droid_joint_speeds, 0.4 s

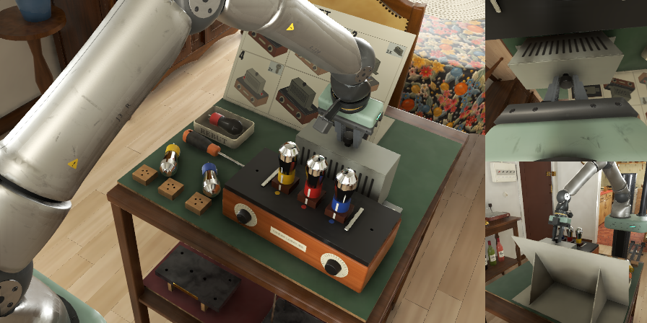R joints 10 48 -11 80 22 35 -29, 702 -182 164, 33 -2 -94, 5 100 0, 25. Torso joints 584. Camera -85 -407 794, 64 38 -67, 54 -84 3

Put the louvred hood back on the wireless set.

[-0.05, -0.28, -0.09, -0.10, -0.11, 0.37, 0.12, 1.00, 0.000]
